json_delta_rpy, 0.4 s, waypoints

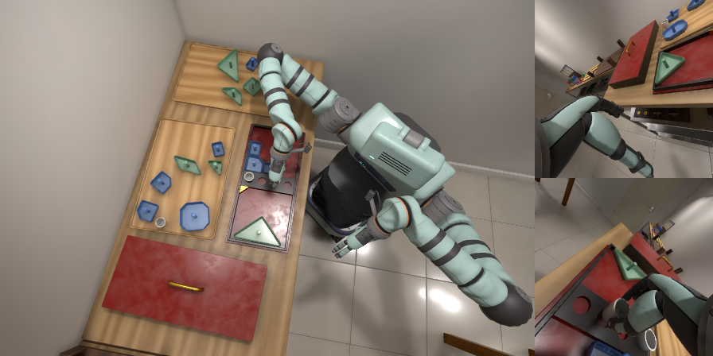R 460 -200 72, 0 0 -100, 88 47 0, 16, tips 12 19 105, 13 58 105, 5 37 54. L 440 97 151, 0 0 -100, -100 0 0, 81, tips 13 10 103, 18 -89 104, 3 -90 105. Base. Camera 692 -16 978, -22 -22 -95, -76 65 3

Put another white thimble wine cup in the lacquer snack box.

{"right": {"position": {"x": 0.0, "y": -0.3, "z": -10.4}, "rotation": {"roll": 0.3, "pitch": 0.0, "yaw": 0.0}, "grip": 0.01, "thumb": {"thumb_x": 1.1, "thumb_y": 7.4, "thumb_z": -1.9}, "index": {"index_x": 0.8, "index_y": -7.0, "index_z": -1.5}, "middle": {"middle_x": 0.0, "middle_y": 0.0, "middle_z": -0.1}}, "left": {"position": {"x": 0.1, "y": -0.2, "z": 0.1}}}
